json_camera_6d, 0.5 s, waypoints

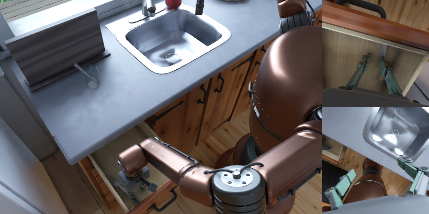R 139 -379 896, 0 62 79, 11 -78 61, 138. L -91 330 966, 0 62 79, -79 48 -38, 32. Camera 1693, 0 -62 -79
{"right": {"position": [0.139, -0.379, 0.896], "rotation": [-0.994, -0.088, 0.072, 0.114, -0.781, 0.614], "gripper": 0.138}, "left": {"position": [-0.091, 0.330, 0.966], "rotation": [0.617, 0.618, -0.487, -0.787, 0.485, -0.382], "gripper": 0.032}}

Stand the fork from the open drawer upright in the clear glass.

{"right": {"position": [0.139, -0.379, 0.896], "rotation": [-0.994, -0.089, 0.071, 0.114, -0.781, 0.614], "gripper": 0.138}, "left": {"position": [-0.112, 0.342, 0.956], "rotation": [0.617, 0.618, -0.487, -0.787, 0.486, -0.380], "gripper": 0.032}}
